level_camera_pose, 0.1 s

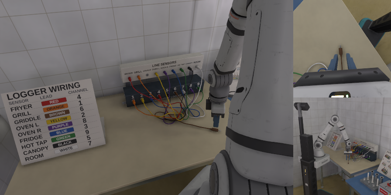R 286 505 491, 12 99 -5, -31 -1 -95, 27. Base. Camera 568, -3 58 81, 100 5 0
R571626373512599495469499405027 B500500500

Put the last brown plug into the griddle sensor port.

R572628373513599495468499405027
